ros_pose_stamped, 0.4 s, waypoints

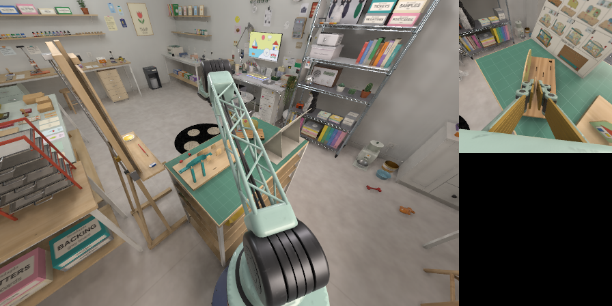R 779 -657 120, -49 -51 -71, -71 71 -3, 8. Camera 40 152 770, 53 -52 -67, -70 -72 0
pose: {position: {x: 0.7788, y: -0.6571, z: 0.1205}, orientation: {x: 0.348, y: -0.856, z: 0.158, w: 0.348}}
gripper: {position: 0.0080}

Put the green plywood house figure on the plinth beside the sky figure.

pose: {position: {x: 0.7619, y: -0.5906, z: 0.1450}, orientation: {x: 0.426, y: -0.819, z: 0.186, w: 0.336}}
gripper: {position: 0.0163}
